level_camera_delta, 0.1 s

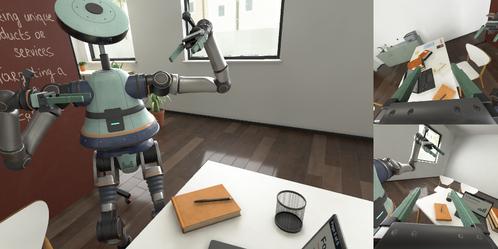R -353 162 695, 98 7 17, 18 -13 -98, 80. L -18 57 761, -39 35 -85, -83 27 49, 80. Camera 1331, -3 38 93, 100 7 0

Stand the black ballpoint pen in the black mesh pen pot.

R500500500 L511524476507500499500
